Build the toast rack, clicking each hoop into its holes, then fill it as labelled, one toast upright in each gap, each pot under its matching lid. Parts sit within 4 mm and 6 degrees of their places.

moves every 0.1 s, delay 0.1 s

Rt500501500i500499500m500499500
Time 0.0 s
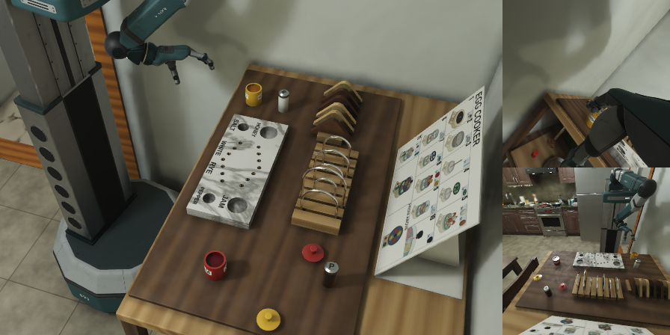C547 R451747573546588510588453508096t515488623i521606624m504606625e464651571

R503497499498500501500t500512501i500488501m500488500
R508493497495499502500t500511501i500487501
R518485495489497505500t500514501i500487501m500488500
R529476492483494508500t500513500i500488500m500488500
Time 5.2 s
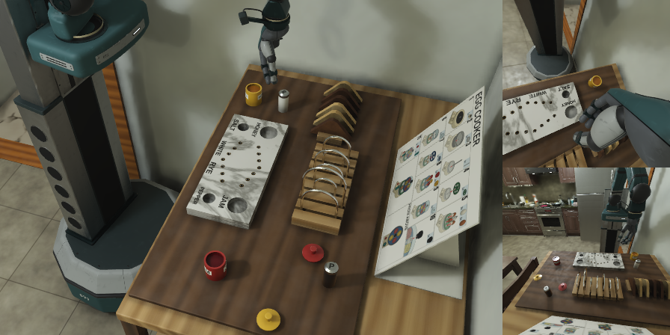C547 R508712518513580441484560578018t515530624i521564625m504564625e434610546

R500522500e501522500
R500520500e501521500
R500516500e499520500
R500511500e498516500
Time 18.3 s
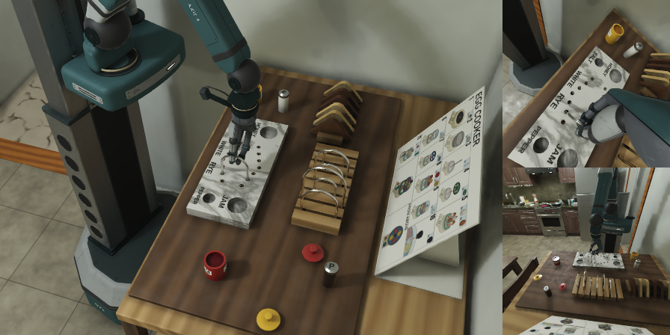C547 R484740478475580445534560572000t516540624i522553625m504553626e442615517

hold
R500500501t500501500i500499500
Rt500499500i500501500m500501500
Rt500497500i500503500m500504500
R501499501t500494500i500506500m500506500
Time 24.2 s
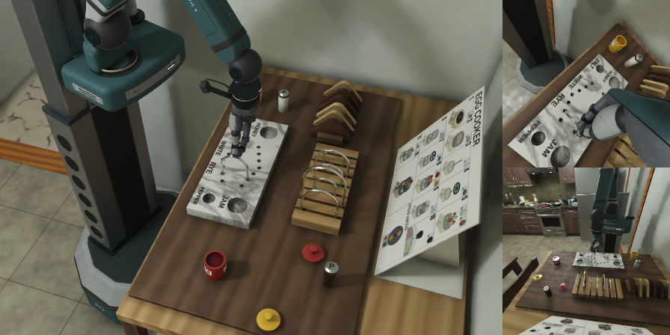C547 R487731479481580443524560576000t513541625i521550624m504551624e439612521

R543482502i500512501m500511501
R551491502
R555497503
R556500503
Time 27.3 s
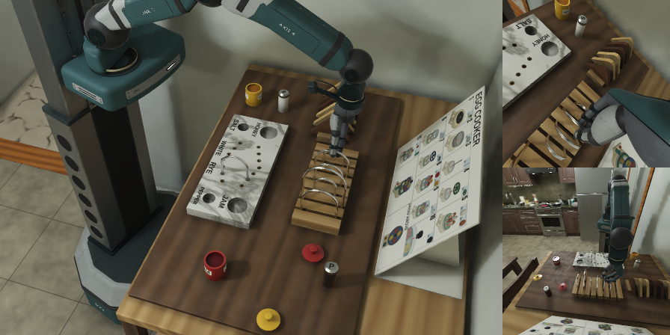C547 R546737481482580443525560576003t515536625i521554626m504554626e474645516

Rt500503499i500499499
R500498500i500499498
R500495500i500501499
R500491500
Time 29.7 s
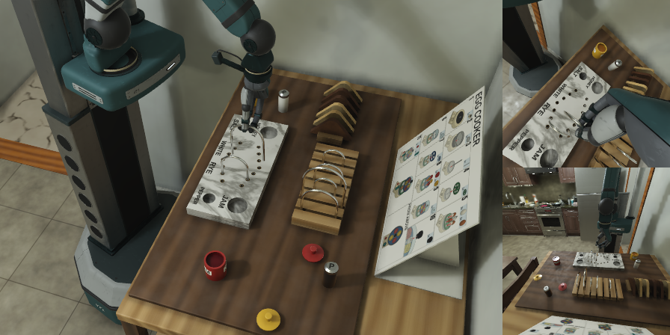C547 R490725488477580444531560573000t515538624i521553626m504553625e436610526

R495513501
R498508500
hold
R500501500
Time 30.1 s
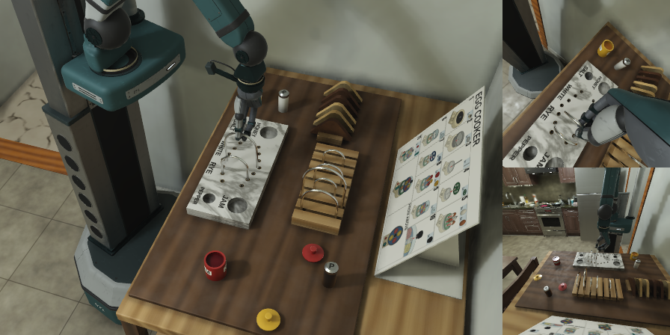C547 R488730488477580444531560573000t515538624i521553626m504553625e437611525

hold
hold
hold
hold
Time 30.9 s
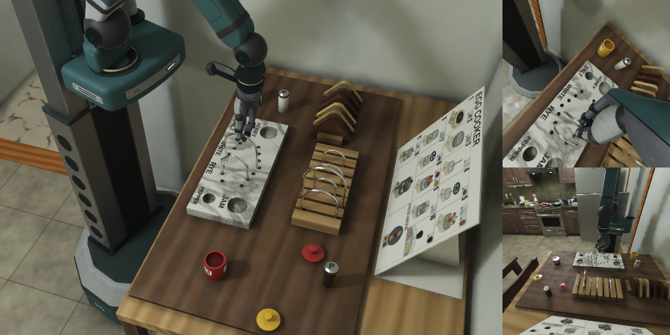C547 R488730488477580444531560573000t515538624i521553626m504553625e437611525

hold
hold
hold
R499500499
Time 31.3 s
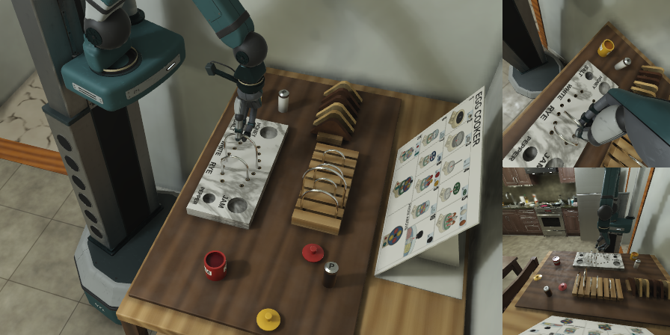C547 R488730488477580444531560573000t515538624i521553626m504553625e437611525

R498500498
R497500497500499500500
R496500497500498500500
R495500496500497500500
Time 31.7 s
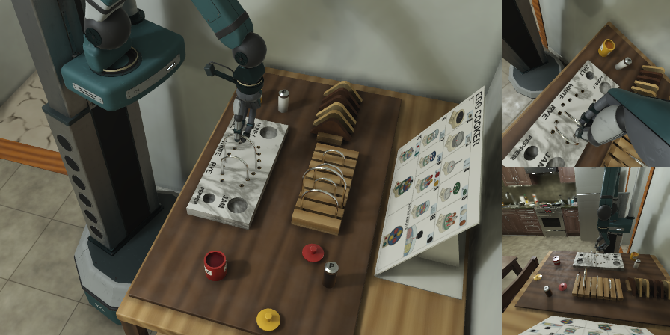C547 R487730487477580444531560574000t515538624i521553626m504553625e437611525

R496500496
R497500497500499500500
R498500498500499500500
R498500499
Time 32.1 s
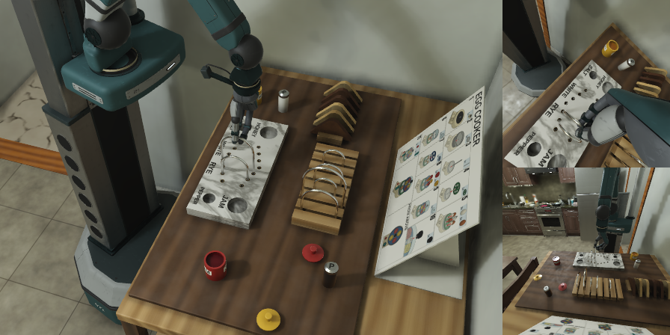C547 R486730486479580444529560575000t515538624i521553626m504553625e436610524

hold
hold
hold
hold
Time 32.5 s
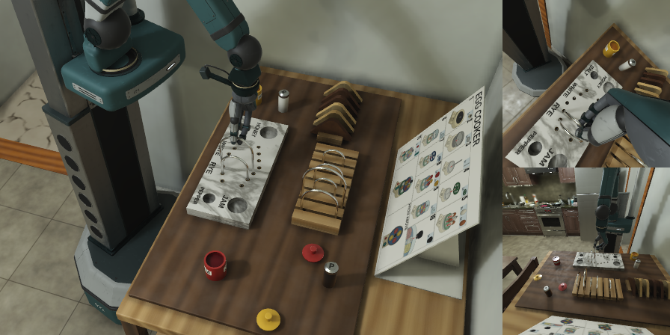C547 R485731485479580443528560575000t515538624i521553626m504553625e436610524

hold
hold
hold
hold
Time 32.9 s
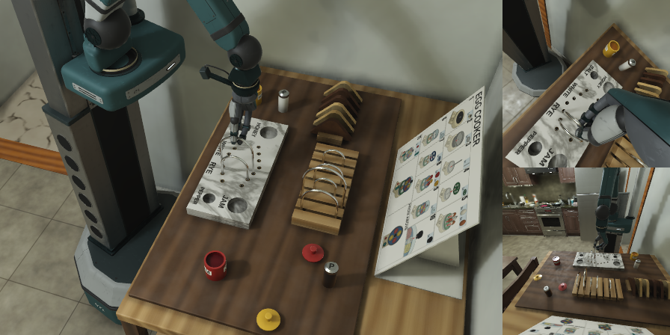C547 R485731485479580443528560575000t515538624i521553626m504553625e436610524

hold
hold
hold
Ri500498499
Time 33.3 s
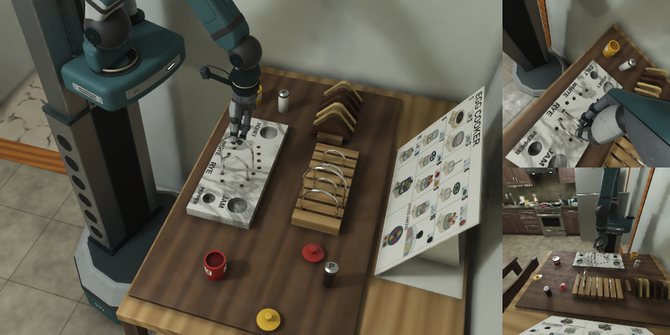C547 R485731485479580443528560575000t515538624i521553626m504553625e436610524

hold
hold
Rt501501500
hold
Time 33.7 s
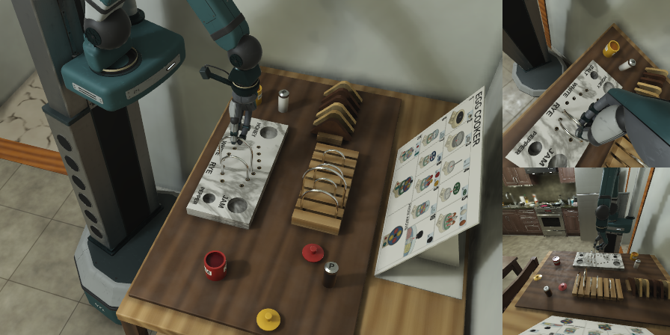C547 R485731485479580443528560575000t515538624i521552625m504553625e436610524

hold
Ri499500500
R501500499
R501501499
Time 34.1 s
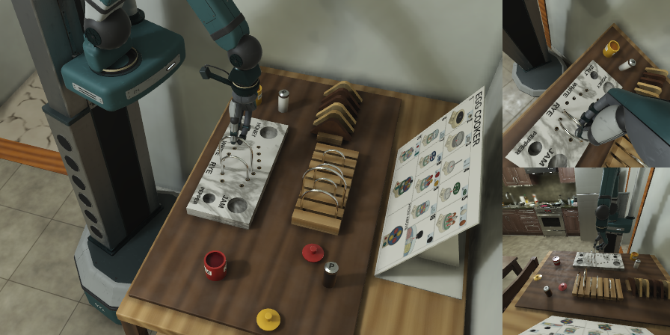C547 R485731485479580443528560575000t516538625i521552625m504553625e436610524

R500503500m500499500
R499504500
R500504500t500502499i500498499
R500504500
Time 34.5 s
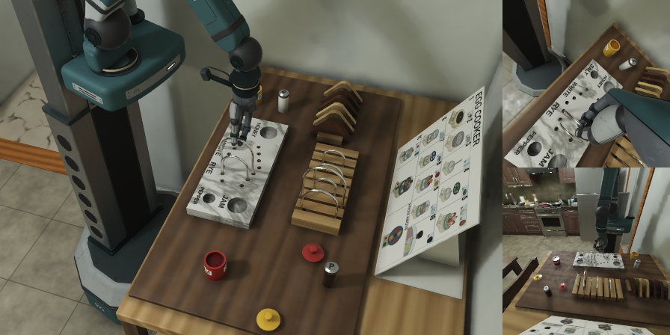C547 R485732485479580443528560575000t516538625i521553625m504553625e437611524

R500504500
R500504500i500499500
R500503500
hold
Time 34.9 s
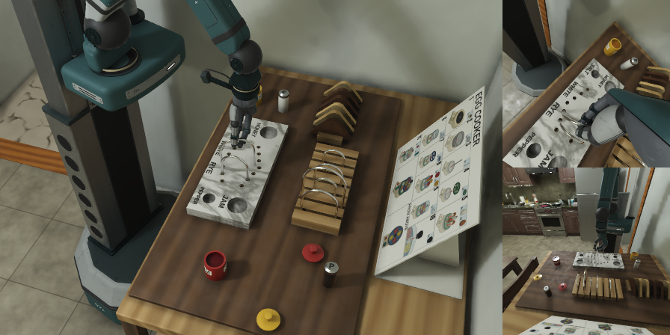C547 R485734485479580443528560575000t516539624i521552625m504552625e438611523

hold
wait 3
R500499500
R500497500
R500495500
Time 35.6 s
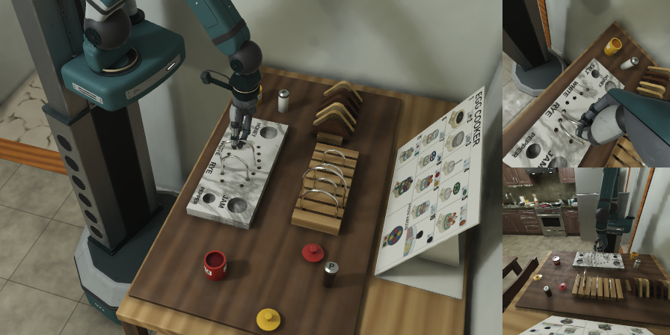C547 R485734485479580443528560575000t516539624i521552625m504553625e438611523

R500494500
R500493500
R500493500
R500495500
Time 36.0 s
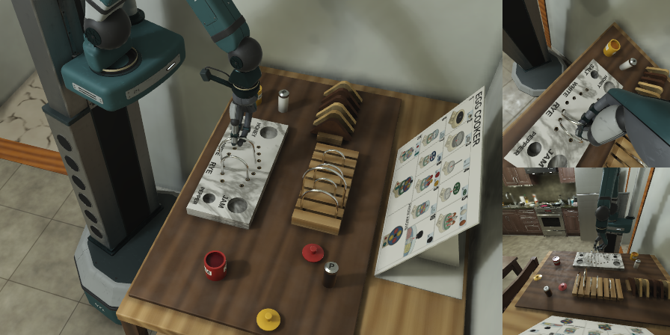C547 R485731485479580443528560575000t516539624i521552625m504553625e436610524

R500497500
hold
hold
hold
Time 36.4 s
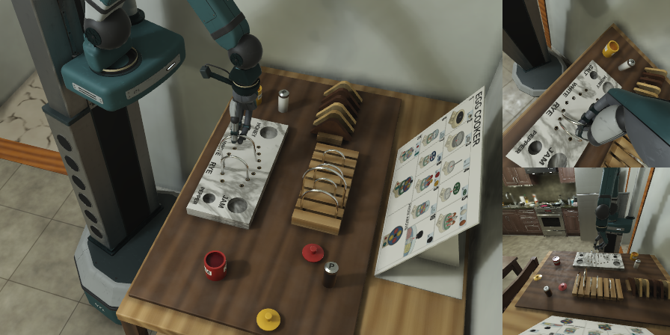C547 R485730485479580443528560575000t516539624i521552625m504553625e436610524

hold
hold
hold
hold
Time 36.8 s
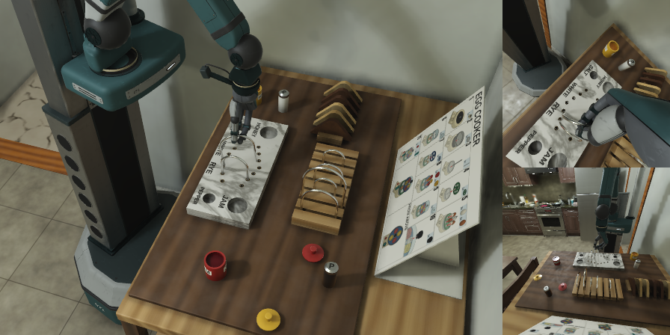C547 R485730485479580443528560575000t516539624i521552625m504553625e436610524

hold
hold
hold
hold
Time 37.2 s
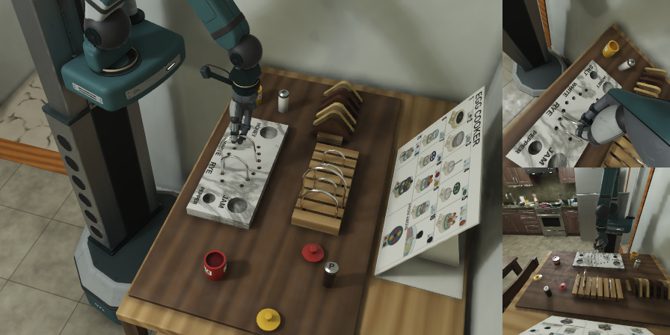C547 R485730485479580443528560575000t516539624i521552625m504553625e436610524

hold
hold
hold
hold
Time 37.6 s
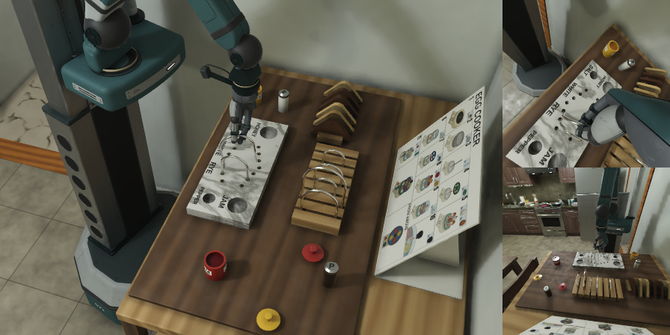C547 R485730485479580443528560575000t516539624i521552625m504553625e436610524

hold
hold
hold
hold
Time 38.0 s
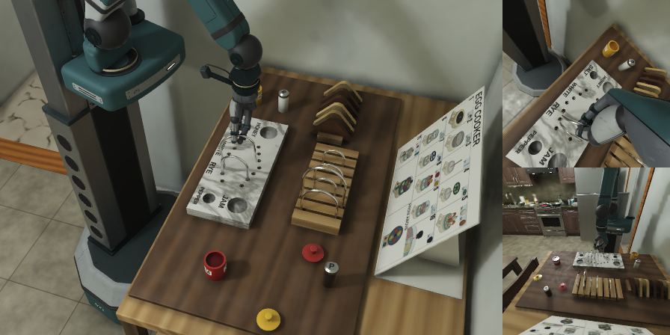C547 R485730485479580443528560575000t516539624i521552625m504553625e436610524

hold
hold
hold
R500500499500501501500
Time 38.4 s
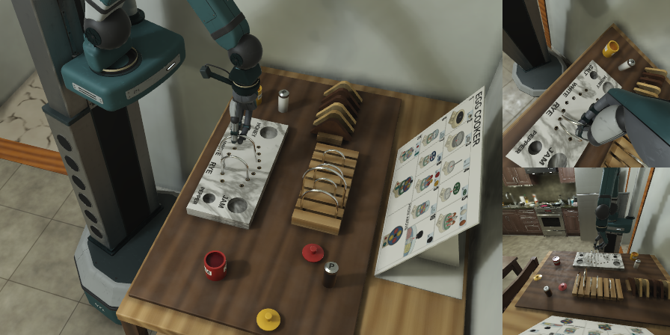C547 R485730485479580443528560575000t516539624i521552625m504553625e436610524

R500500499500503501500
R500500499500505501500
R500500498500506501500
R500500498501508501500
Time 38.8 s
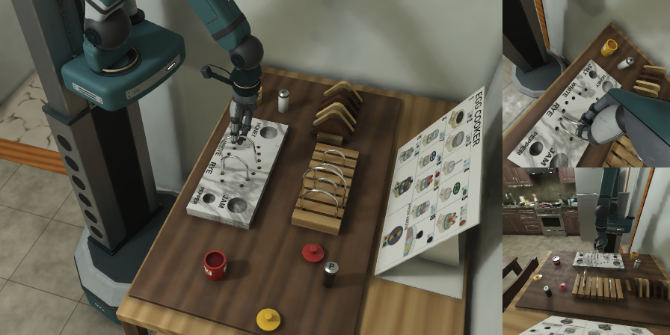C547 R485730485476580445531560574000t516539624i521552625m504553625e436611524

R500500498501509501500
R500500497501509501500
R500500497501509501500
R500501497501509501500
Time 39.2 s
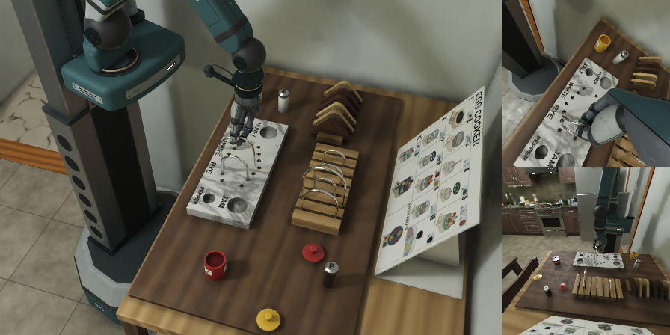C547 R485730484468580449539560570000t516539624i521552625m504553625e438611523

R500501498500508501500
R500501498500508501500
R500500498500507501500
R500500498500505501500
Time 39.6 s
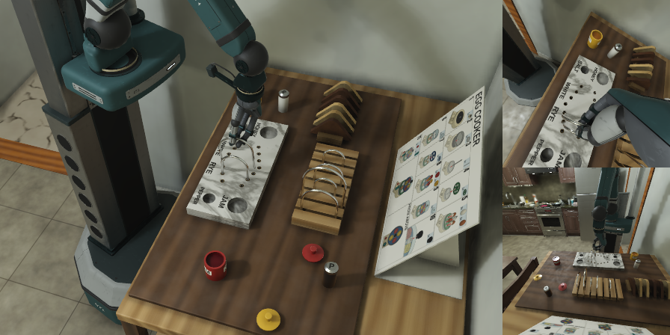C547 R485731483460579454547561564000t516539624i521552625m504553625e439613521

R500500499500504501500
hold
hold
hold
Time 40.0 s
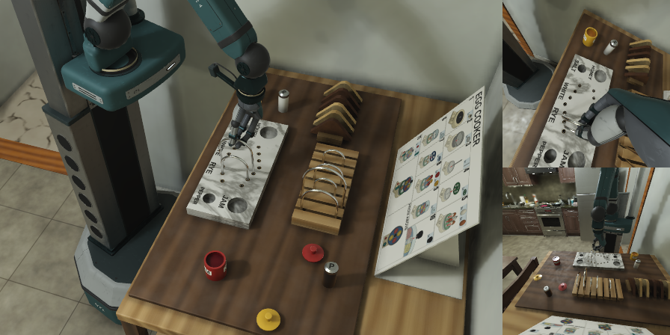C547 R485731483457579457549561562000t516539624i521552625m504553625e440613520

hold
hold
hold
hold
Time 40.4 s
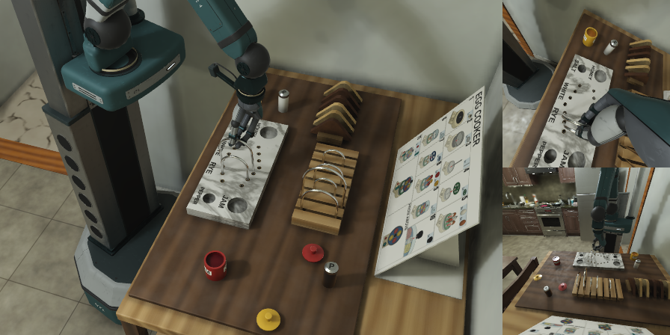C547 R485731483457579457549561562000t516539624i521552625m504553625e439613520

hold
hold
hold
hold
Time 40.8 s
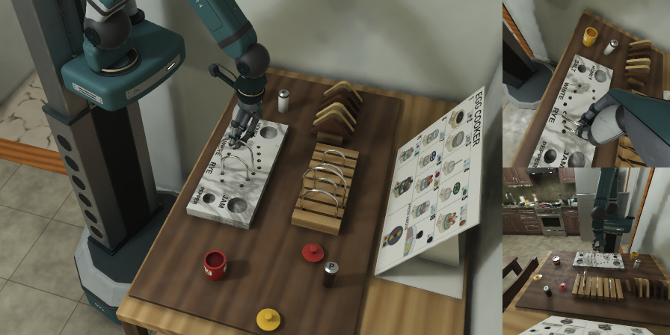C547 R485731483457579457549561562000t516539624i521552625m504553625e439613520

hold
hold
hold
hold
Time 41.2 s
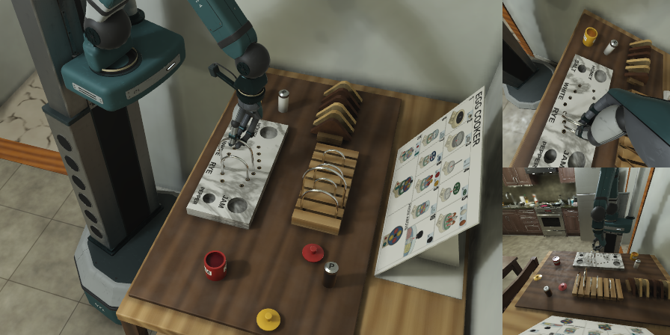C547 R485731483457579457549561562000t516539624i521552625m504553625e439613520

hold
hold
hold
hold
